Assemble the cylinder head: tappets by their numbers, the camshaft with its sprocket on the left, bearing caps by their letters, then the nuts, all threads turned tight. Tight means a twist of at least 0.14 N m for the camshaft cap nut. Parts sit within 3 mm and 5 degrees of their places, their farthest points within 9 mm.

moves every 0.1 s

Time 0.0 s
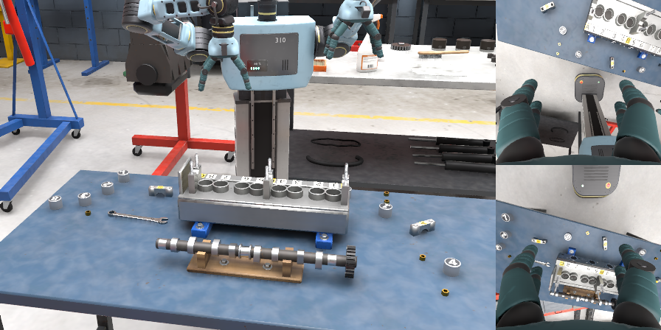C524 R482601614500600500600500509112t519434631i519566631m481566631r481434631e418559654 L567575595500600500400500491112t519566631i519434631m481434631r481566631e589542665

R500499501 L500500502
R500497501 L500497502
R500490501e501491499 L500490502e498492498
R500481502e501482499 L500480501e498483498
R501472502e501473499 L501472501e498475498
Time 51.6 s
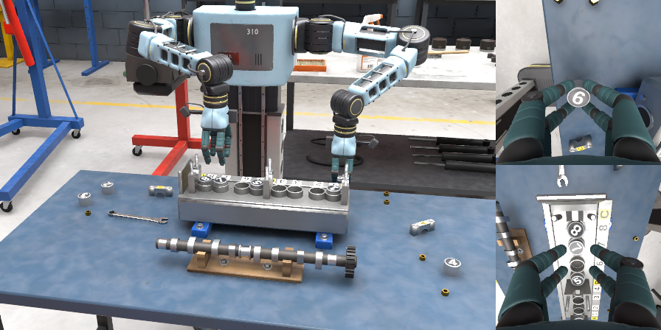C524 R478630559500600500519500598032t519476631i519524631m481524631r481475631e427570615 L563662590499600501482500402010t519513630i519487630m481488630r481513630e617579637

R470477525500504500500 L459478510
R461486531500505500500 L450481511t499493497
R453494537500506499500e443492521 L442482513
R448499542501506499500e441493527 L436484515
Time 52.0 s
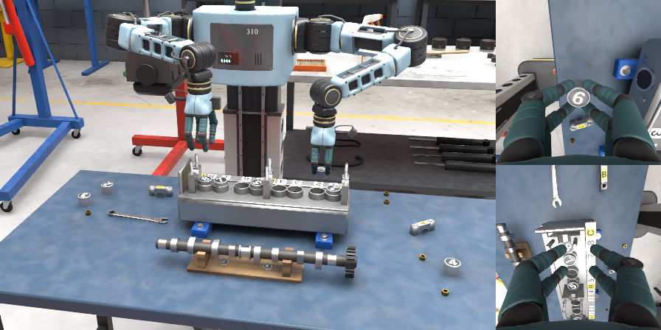C524 R467626568500600499525501597032t519476631i519524631m481524631r481475631e412565620 L548656593500600500482500402010t519513629i519487630m481488630r481513630e613578629

R445503545501507500500e440495533 L431484516
R444507547501507500500e443498537 L430484517
R443511548501507500500 L428484517
R443514548501506500500 L428484518e442491451
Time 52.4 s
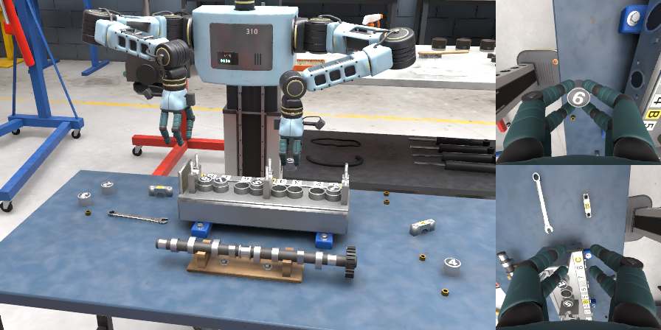C524 R449628582501600499532501595032t519476631i519524631m481524631r481475631e394564631 L526652597500600500482500402010t519513629i519487630m481488630r481513630e600576612

R443516548501506500500 L428484518
R444516547501507500500 L428484517
R444517547501507500500 L428484517
R444518547501507501500 L428484517
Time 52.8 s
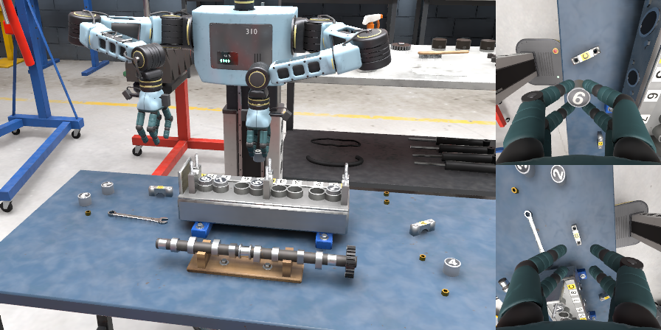C524 R432633597501600499538501592032t519476631i519524631m481524631r481475631e378567648 L503647602500600500482500402010t519513629i519487630m481488630r481513630e580574599

R445518547501506501500 L428484517
R445518547501506501500 L429484516
R445518547501507500500 L432485516
R445518547501507500500 L435485515
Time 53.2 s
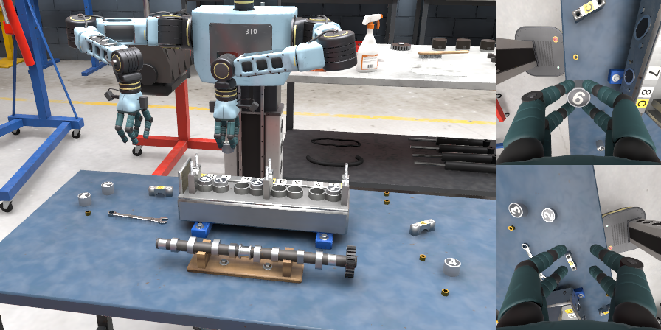C524 R414639611501600499545501589032t519476631i519524631m481524631r481475631e369573670 L481642607500600500482501402010t519513629i519487630m481488630r481513630e557573594

R445518547501507501500 L442485514
R445517546501507501500 L449484512
R446517546501507501500e509517571 L459485509
R446517546501507501500e514517569 L468487507e470494506
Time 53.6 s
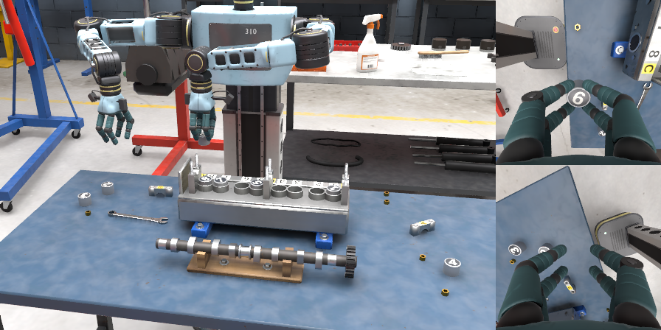C524 R397644625501600499552500586032t519476631i519524631m481524631r481475631e369579694 L465637611500600501482501402010t519513629i519487630m481488630r481513630e540573595

R446517546501506501500e519517564 L478490505
R446517546501506501500 L486492504
R446517546501506501500 L493494502
R446518546501507501500 L498495501
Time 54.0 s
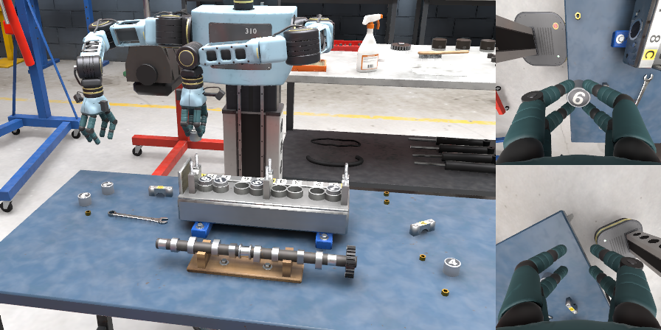C524 R382649637501600499556500583032t519476631i519524631m481524631r481475631e375584713 L460635612500600501482501402010t519513629i519487630m481488630r481513630e534571596

R449518544500506501500e522504536 L500497500
R453517540500506501500e519503529
R460517534500505501500e514502520 Lt499493498i501514494m501513494r501484493
R468516527501505501500e509502512
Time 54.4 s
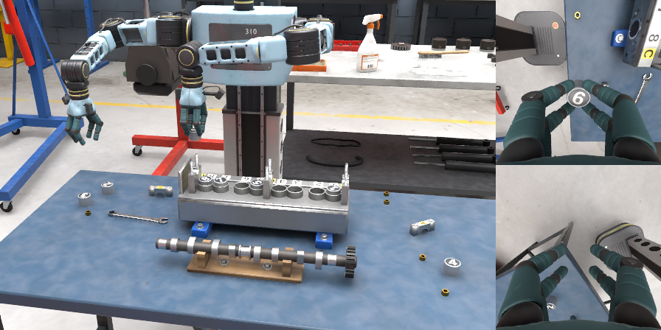C524 R366654650501600499562500579032t519476631i519524631m481524631r481475631e382585724 L459635612500600500482500402010t519513629i519487630m481488630r481513630e534571596

R478515520
R486513513501503501500
R493510508 Li501514494m501513494r501484492
R497506504 Li501514494m501513494r501484492
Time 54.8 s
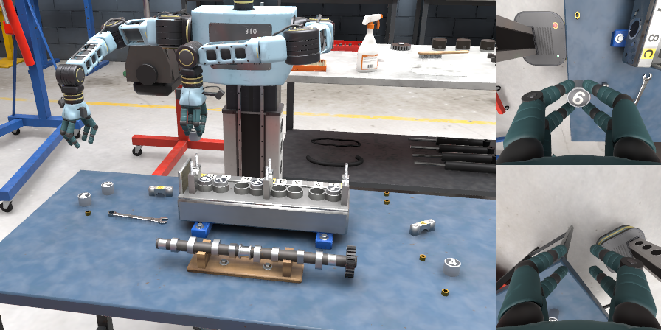C524 R360659655501600500565500576032t519476631i519524631m481524631r481475631e383585725 L459635612500600500482500402010t519513630i519487630m481488630r481513630e534571596

R500503502 Li501514494m501513494r501484492
Li501514494m501513494r501484493
Li501514494m501513494r501484493
Li501514494m501513494r501484493
Li501514494m501513494r501484492
Li501514494m501513494r501484492
Li501514494m501513494r501484492
Li501514494m501513494r501484492
R502499500 L502499501i502514494m502513494r501484493
R503499500 L503499501i502514494m502513494r502484493
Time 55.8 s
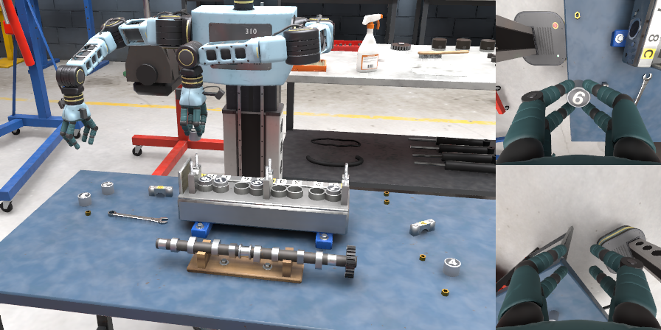C524 R360660655500600500565500576032t519476631i519524631m481524631r481475631e383585725 L459635612500600500482500402010t519513630i519487630m481488629r481513630e534571596

Li502514494m502513494r502484493
Li502514494m502513494r502484492
Li502514494m502513494r502484492
Li502514494m502513494r502484492
Li502514494m502513494r502484492
Li502514494m502513494r502484492
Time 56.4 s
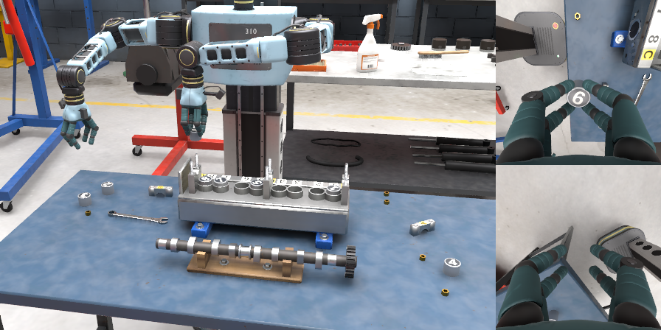C524 R360660655500600500565500576032t519476631i519524631m481524631r481475631e383585725 L460635612500600500482500402010t519513630i519487630m481488629r481513630e535571596

Li502514494m502513494r502484492 B502502500
Li502514494m502513494r502484493 B508507500
L502500500i502514494m502513494r502484493 B517515500
Li502514494m502513494r502484492 B527524500
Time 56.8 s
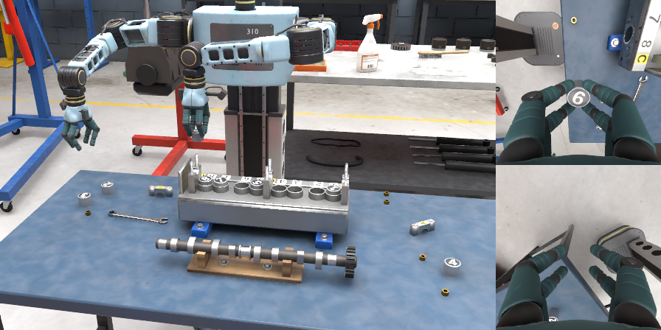C524 R363660651501600500565500576032t519476631i519524631m481524631r481475631e385585722 L462635608500600500482500402010t519513630i519487630m481488629r481513630e537571593

Li502514494m502513494r502484492 B536532500
Li502514494m502513494r502484492 B543538500
R501499498500500500500 Li502514494m502513494r502484492 B548542501
R500500500 Li502514494m502513494r502484492 B550543501
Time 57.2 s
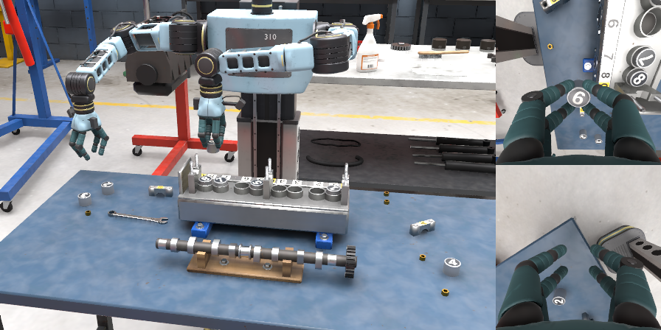C524 R376660629500600500565500576032t519476631i519524631m481524631r481475631e397585702 L476635586499600500482500402010t519513630i519487630m481488629r481513630e549571573

Li502514494m502513494r502484493 B550543500
Li502514494m502513494r502484493 B548542500
Li502514494m502513494r502484492 B544539500
Li502514494m502513494r502484492 B538533500
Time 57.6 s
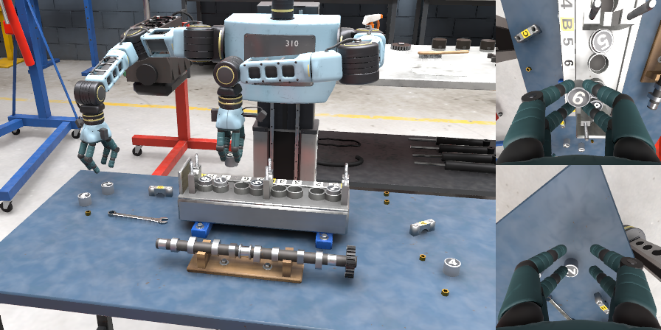C524 R389660607500600500565500576032t519476631i519524631m481524631r481475631e411585680 L489635564499600501482501402010t519513630i519487630m481488629r481513630e562571551

Li502514494m502513494r502484492 B531526500
Li502514494m502513494r502484492 B521519501
Li502514494m502513494r502484492 B511510500
Li502514494m502513494r502484492
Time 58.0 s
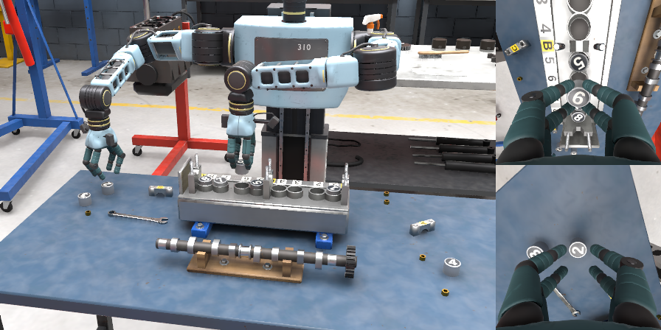C524 R395660598500600500565500576032t519476631i519524631m481524631r481475631e418585669 L495635555499600501482501402010t519513630i519487630m481488629r481513630e569571540

Li502514494m502513494r502484493
Li502514494m502513494r502484493
Li502514494m502513494r502484492
Li502514494m502513494r502484492
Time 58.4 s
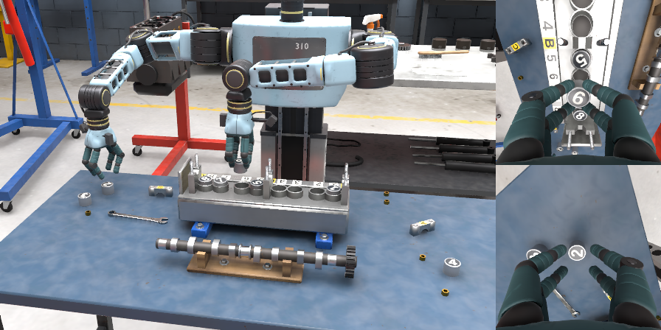C524 R394660599501600500565500576032t519476631i519524631m481524631r481475631e417585669 L494635556500600500482500402010t519513630i519487630m481488629r481513630e569571540

Li502514494m502513494r502484492
Li502514494m502513494r502484492
Li502514494m502513494r502484492
Lt498493497i502514494m502513494r502484492
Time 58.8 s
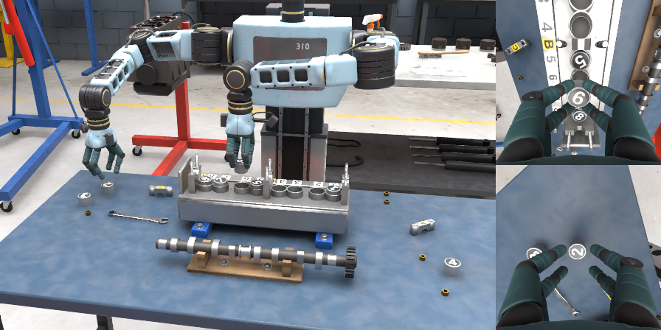C524 R394660598500600500565500576032t519476631i519524631m481524631r481475631e417585669 L494635556500600500482500402010t519513630i519487630m481488629r481513630e569571540

Li502514494m502513494r502484493
Li502514494m502513494r502484493
Li502514494m502514494r502484493
Li502514494m502514494r502484493
Li502514495m502514494r502484493
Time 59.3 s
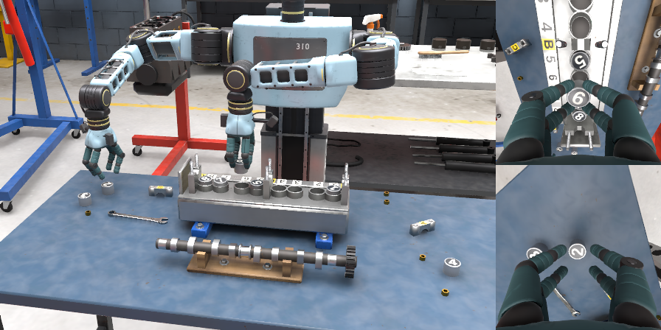C524 R394660598501600500565500576032t519476631i519524631m481524631r481475631e417585669 L494635556500600500482500402010t518513630i519487630m481488630r481513630e569571540

Li502514495m502514494r502484493
Li502514494m502514494r502484493
Li502514494m502514494r502484493
Li502514494m502514494r502484493
Li502514494m502514494r502484493
L502500500i502514494m502514494r502484493
L502501499i502514494m502514494r502484493
L502502498i502514494m502514494r502484493
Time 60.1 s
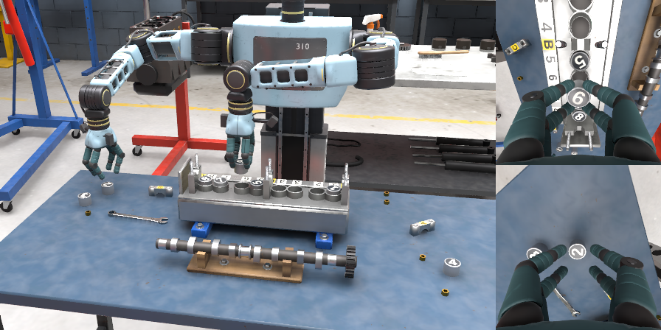C524 R394660598501600500565500576032t519476631i519524631m481524631r481475631e417585669 L494635555500600500482500402010t518513630i519487630m481488630r481513630e569571540

L502503498i502514494m502514494r502484493
L502504498i502514494m502514494r502484493
L502505498i502514494m502514494r502484493
L502505499i502514494m502514494r502484493
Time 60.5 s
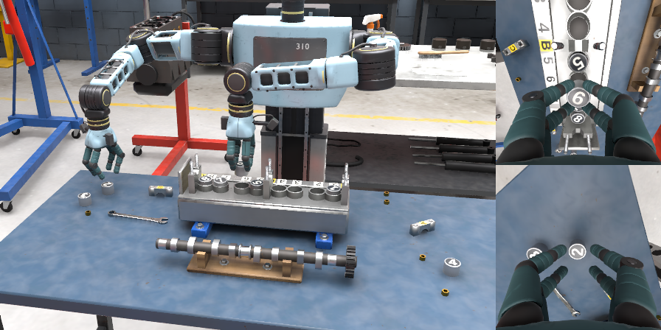C524 R394660598501600500565500576032t519476631i519524631m481524631r481475631e417585669 L494636554500600500482500402010t518513630i519487630m481488630r481513630e569572540

L502504500i502514494m502514494r502484493
L502504501i502514494m502514494r502484493
L501505501t499493498i502514494m502514494r502484493
L501505501i502514494m502514494r502484493
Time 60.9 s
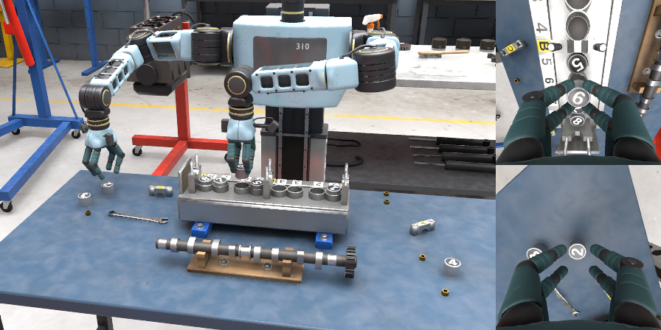C524 R394660598501600500565500576032t519476631i519524631m481524631r481475631e417585669 L495638554500600500482500402010t518513630i519487630m481488630r481513630e569572540

L501504501i502514494m502514494r502484493
L501503501i502514494m502513494r502484493
Li502514494m502513494r502484493
Li502514494m502513494r502484493
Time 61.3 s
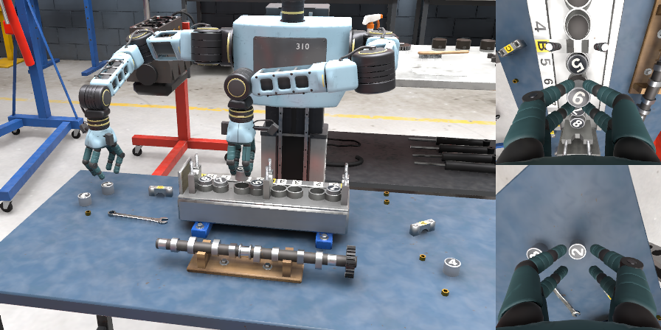C524 R394660598501600500565500576032t519476631i519524631m481524631r481475631e417585669 L494640554500600500482500402010t519513630i519487630m481488630r481513630e569573540

Li502514494m502514494r502484493
Li502514494m502513494r502484493
Li502514494m502513494r502484493
Li502514494m502513494r502484493
Li502514494m502513494r502484493
Li502514494m502513494r502484493
Li502514494m502513494r502484493
L502500500i502514494m502513494r502484493
Li502514493m502513494r502484493
Li502514493m502513494r502484493
L501499501i502514494m502513494r502484493
Li502514494m502513494r502484493
R501500501 Lt499491496i502516492m502515493r502482491
R502505500 L501503502t499489495i502519490m502518491r502479489
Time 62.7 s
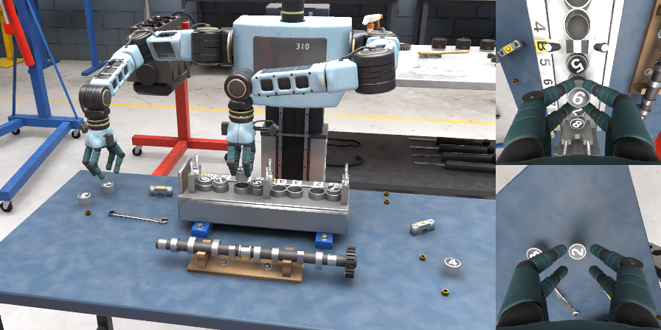C524 R394660598501600500565500576032t519476631i519524631m481524631r481475631e417585669 L494640554500600500482500402010t519513630i519487630m481488629r481513630e569573540

R502511499 L502508503i502520490m502519491r502479489
R503516498 L502511503t499488495i502521490m502520490r502478489
R503519498 L501510502i502522489m502521489r502477488
R502519499 L501507501i502522489m502521490r502477488
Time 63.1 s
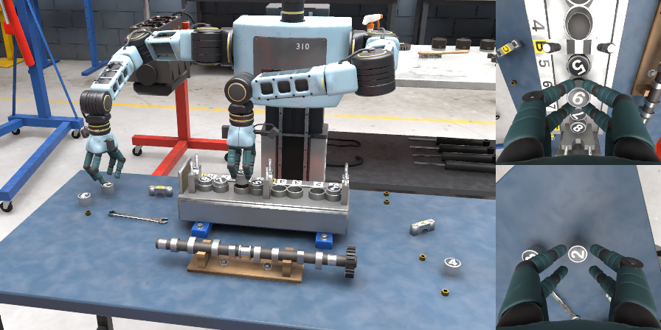C524 R395665598501600500565500576032t519476631i519524631m481524631r481475631e416585667 L495643555500600500482500402009t519513630i519488630m481488629r481512630e569575540

R502517500 L501505501i502522489m502521490r502477488
R501513501 L501504501i502521489m502520490r502477488
R501509501 L501503501i502521489m502520490r502478488
R501505501 L501503501i502521489m502520490r502478488
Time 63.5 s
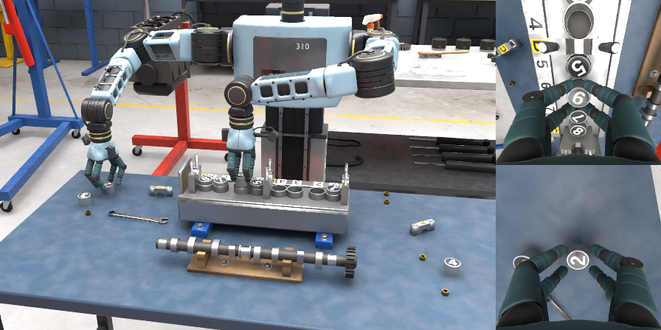C524 R395670598501600500565500576032t519476631i519524631m481524631r481475631e415585665 L495644555500600500482500402009t519513630i519488630m481488629r481512630e569575540

L501504501i502521489m502519490r502478488
L502505501i502521490m502519490r502478489
L502506501i502521490m502519490r502478489
L502506501i502521490m502519490r502478489
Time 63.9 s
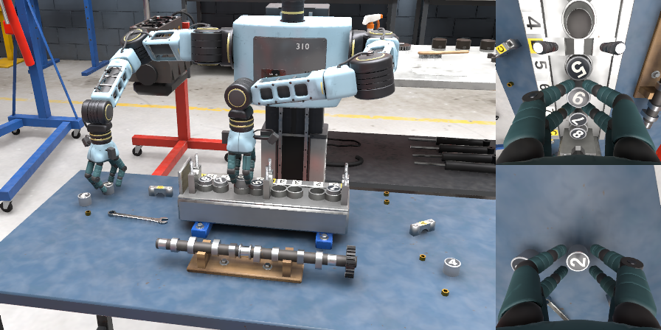C524 R395670597501600500565500576032t519476631i519524631m481524631r481475631e414585665 L495646555500600500482500402009t519513630i519488630m481488629r481512630e569576540

L501506501t499489495i502521489m502519490r502478488
Li502520490m502519491r502478489
Li502520490m502519491r502479489
Li502521489m502519490r502478488
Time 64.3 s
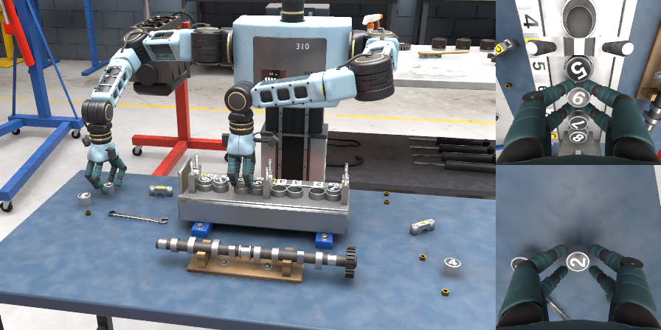C524 R395670598501600500565500576032t519476631i519524631m481524631r481475631e414585665 L495648555500600500482500402009t519513630i519488630m481488629r481512630e569577540

Li502521489m502520490r502478488
Lt499488495i502521489m502520490r502477488
Li502522489m502520489r502477488
Rt500505500i500495500m500495500r500505500 Lt499490496i502518491m502517492r502481491
R501500500i500494500m500490500r500511500 L501500500t500496498i501507497m501507497r501493497
Rt500505500m500495500r500505500 Lt500501500i500499500m500499500r500501500
Rt500505500i500494500m500495500r500506500 L501501501t500503500i500497500m500497500r500503500
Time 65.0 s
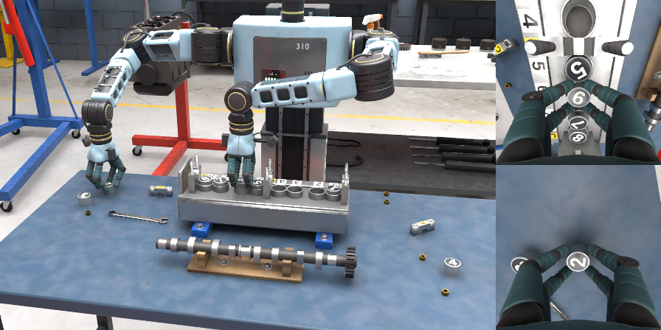C524 R395670597501600500565500576022t519481631i519519631m481518631r481482631e414584665 L494648555500600500482500402012t519514630i519486630m481487630r481514630e568577540

R501500501t500505500i500494500m500496500r500504500 Lt500505500i500495500m500495500r500504500
Rt500502500i500496499m500495499r500505499e501505500 Lt499509501i500490501m500490501r500509501
Rt500506498i500490496m500489496r500511496 Lt499510501i500487501m500489501r500509500
Rt500509496i500484493m500484493r500517493 Lt499506501i500491501m500492501
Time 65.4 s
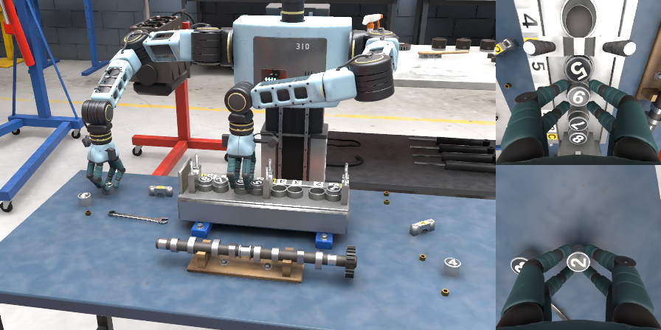C524 R395671597500600500565500576014t519485631i519515631m481514631r481486631e415585665 L494648555500600500482500402030t518524631i519477631m481478631r481523631e568577540

Rt500507497i500489495m500488495r500512495 Li500496500m500497500r500503500
Rm500491496 Li500500501
Rm500492497 L502499500t500505500i500495500m500494500r500506500
R501496500i500489496 L502495500t500506500
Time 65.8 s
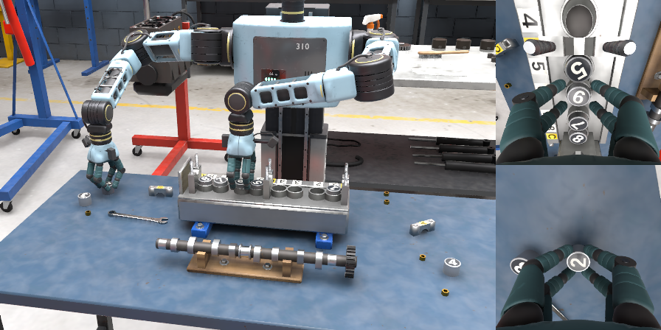C524 R395671598501600500565500576013t519485630i519515630m481512630r481488630e415586665 L495648555500600500482500402037t518527631i519473631m481474631r481526631e568577540

R501493500 L502489501i500495500
R502487500500499500500 L501478501
R504482499 L501468501
R507475497 L503459500500502500500
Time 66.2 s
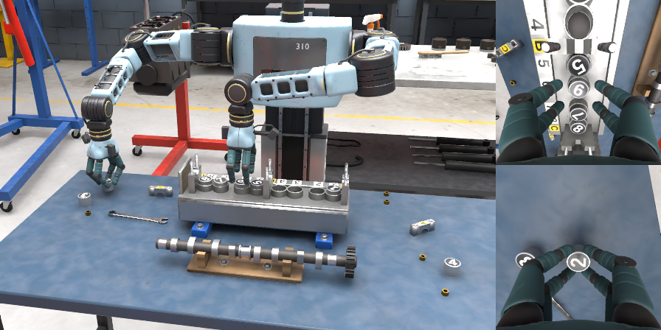C524 R395667597501600500564500577013t519486630i519515630m481512630r481488630e415585666 L495641555499600500482500402044t518530631i519470631m481470631r481530631e569575540

R511469494500499500500t499507497 L506455499500505500500
R517463489500498500500t499508497i500486495m500489496r500511495 L512458496500510500500
R523460484500497500500t500509497i500485494m500488495r500513495e498500497 L518465493500515500500
R531459478500496500500t500509496i500484493m500487494r500514494e494500491 L529476488500521500500
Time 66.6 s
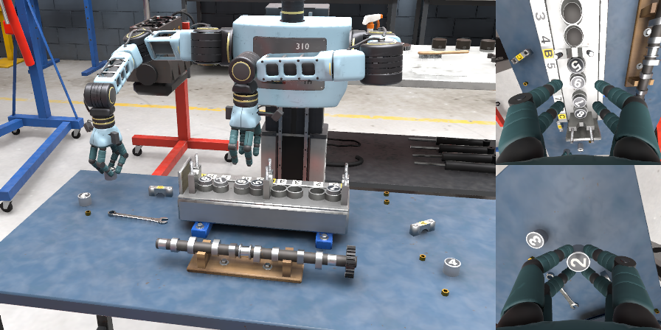C524 R400656593500600500563500578013t519486630i519515630m481512630r481488630e416584667 L498629553499600500471500404044t518530631i519470631m481470631r481530631e573569539

R538459473500495500500e490501485 L538485483500527500500
R545459470500495500500r500513494e486499478 L549493478500533500500
R550460468500494500500e482496471 L557497475500537500500
R553461467500494500500e480495463 L563499473500540499500
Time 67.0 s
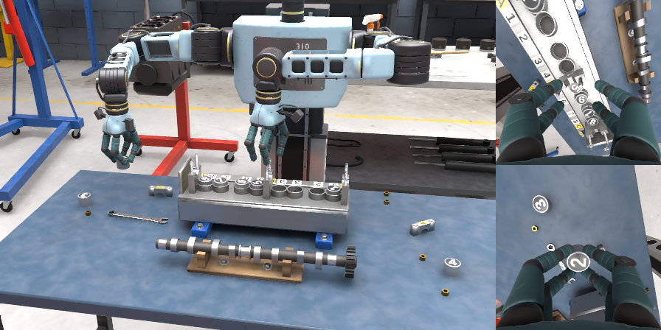C524 R414643583500600500558500581012t519486630i519514630m481511630r481489630e412584661 L513626546499600501440500420044t518530631i519470631m481470631r481530631e587568538

R555462467500494500500e479494455 L566500472500541499500
R557462467500494499500 L567500471500542499500
R558464468500494499500 L567500470499543499500
R559466469500494499500 L568500470499543499500
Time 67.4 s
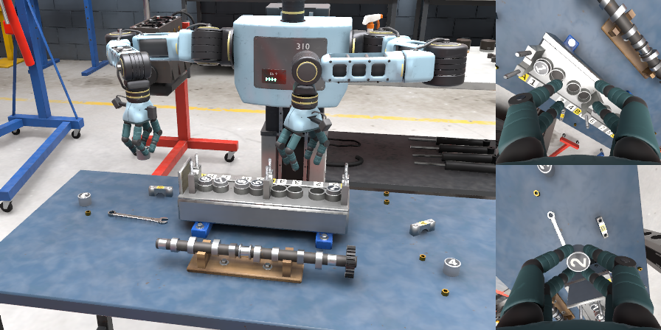C524 R431632573500600500552500585012t519486630i519514630m481511630r481489630e405581647 L533626536499600501411500455044t518530631i519470631m481470631r481530631e608570541

R561469470500494499500 L568500470499543499500
R563474471500494499500 L568501470500543499500
R565479472500494499500 L568503470500543499500
R568485473500494499500 L567506470500542499500
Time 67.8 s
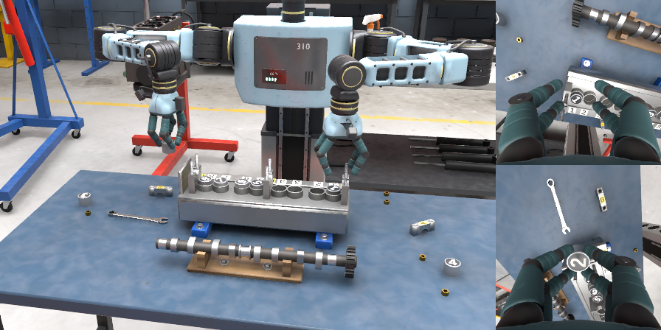C524 R450624563500600500547500588012t519486630i519514630m481511629r481489630e402574626 L554626527500600501400500500044t518530631i519470631m481470631r481530631e625572549

R569489474500494499500e515472424 L566511471499542500500
R571494476500493499500 L565516471499541500500e533505530
R572497477499493499500 L564521472499541500500
R573499479499493499500 L564524473499540499500
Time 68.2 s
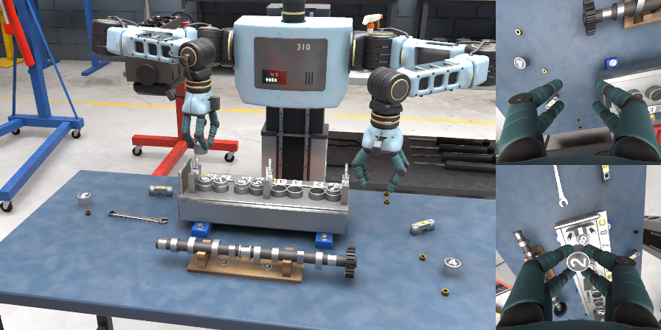C524 R472622555499600500540500592012t519486630i519514630m481511629r481489630e408565601 L574632517500600501410499543044t518530631i519470631m481470631r481530631e637574559

R574499481499493499500i501484493m501488495r501513494 L562526473499540499500
R574500483500494499500 L562527473499540499500
R575500485499494499500e554489442 L562528473499540499500
R575500488500493498500e559491448 L561529474500539499500
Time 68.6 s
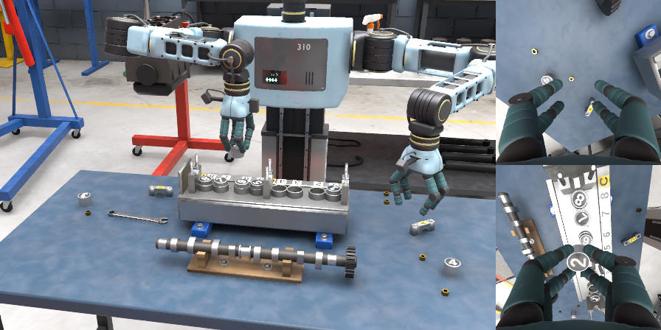C524 R495622550499600501534500594012t519486630i519514630m481511630r481489630e423561580 L594640508500600501436500577044t518530631i519470631m481470631r481530631e643577565

R576500490499493498500 L559529474499538499500
R575502492499493498500 L553529477499536499500
R573505494499494499500t499509497i501484493m501489496r501512495 L547529479499534500500
R569510496499494499500i501484493m501489496r501512495e563505472 L537529484499530500500
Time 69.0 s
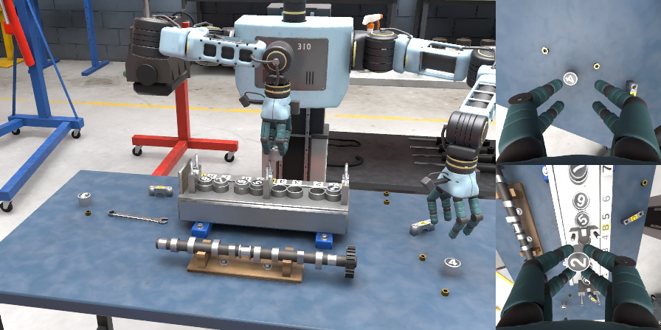C524 R518623547499600500527500596012t519486630i519514630m481511630r481489630e442560567 L611650500500600501469499595044t518530631i519470631m481470631r481530631e644579568

R564514498500494499500i501484493m501489496r501512495e561507478 L527528487499525500500
R556519499500495498500i501484493m501488495r501513494e553509484 L517525492499518499500
R547523500499495498500i501484493m501488495r501513494 L510522496499513499500
R536525501499496498500i501484493m501488495r501513494 L504516499
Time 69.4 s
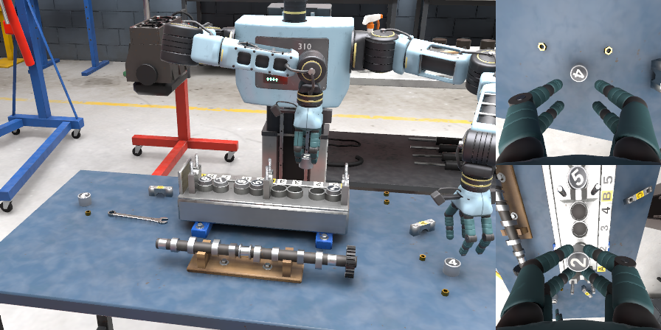C524 R536628546499600501521499598013t519486630i519514630m481511630r481489630e460562560 L617658497500600500489500599044t518530631i519470631m481470631r481530631e643581566

R526525501499497499500t499509496i501484493m501489495r501513494 L501511500
R517523501499498499500i501484493m501489495r501513494 L499505501500502500500
R510519501i501484493m501489495r501513494
R505514501499499499500i501484493m501489495r501512495
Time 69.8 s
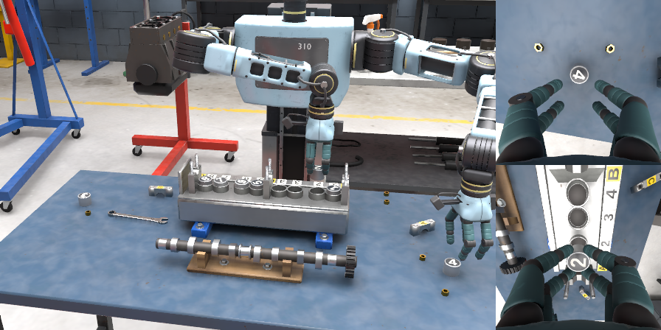C524 R542636546500600500519500598012t519486630i519514630m481511630r481489630e467566559 L617660497500600500492500600044t518530631i519470631m481470631r481530631e643582566

R502509501i501484493m501489495r501512495
R500507501i501484493m501489495r501512495
R499506501i501484493m501489495r501512495
R499505501i501484493m501489495r501512495
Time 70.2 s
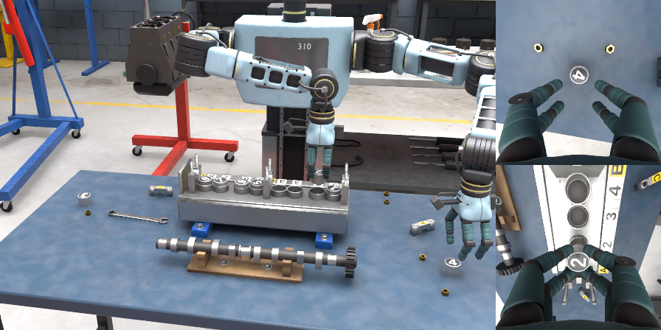C524 R542638546500600500518500598012t519486630i519514630m481511630r481489630e468567559 L617660497500600500492500600044t518530631i519470631m481470631r481530631e643582566

R499504501i501484493m501489495r501512495
R499503501i501484493m502489495r502512495
R499502501i502484493m502489495r502512495
Ri502484493m502489495r502512495
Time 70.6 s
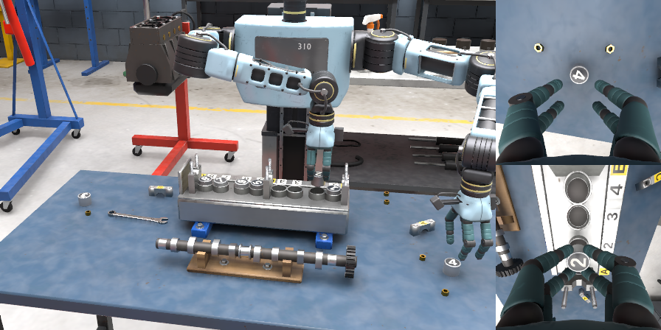C524 R542639546501600500518500598012t519486630i519514630m481511630r481489630e468568558 L617660497500600500492500600044t518530631i519470631m481470631r481530631e643582566

Ri502484493m502489495r502512495
Ri502484493m502489495r502512495
Ri502484493m502489495r502512495
Ri502484493m502489495r502512495
Ri502484493m502489495r502512495
Ri502484493m502489495r502512495
Ri502484493m502489495r502512495
Ri502484493m502489495r502512495
Ri502484493m502489495r502512495
Ri502484493m502489495r502512495
R497500502i502484493m502489495r502512495 L498498501
Ri502484493m502489495r502512495
Ri502483493m502489495r502512495
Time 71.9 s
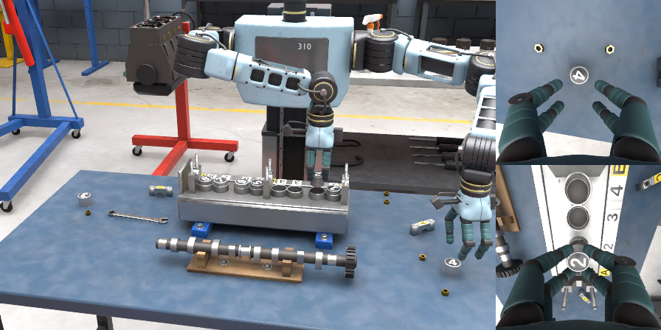C524 R542640546501600500518500598012t519486630i519514630m481511630r481489630e467568558 L617660497500600500492500600044t518530631i519470631m481470631r481530631e642582566

Ri502483493m502489495r502512495 L498499502
R499499501i502483493m502489495r502512495
Ri502484493m502489495r502512495
Ri502484493m502489495r502512495
Ri502484493m502489495r502512495
Ri502484492m502489495r502512494
Ri502484492m502489495r502512494
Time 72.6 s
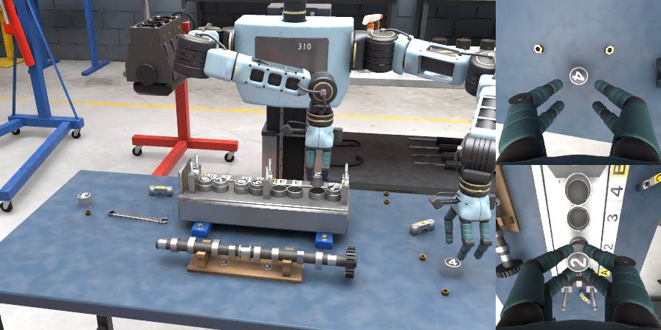C524 R542640546501600500518500598012t519486630i519514630m481511630r481489630e467568558 L617660497500600500492500600044t518530631i519470631m481470631r481530631e643582566

Ri502484493m502489495r502512495
Rt499509497i502484493m502489495r502512495
R500501501t499513495i502478490m502484493r502517492 L500501501
R500505502t499517492i502472485m502477488r502524487 L500507501
R500509502i502472485m502477488r502524487 L500513501
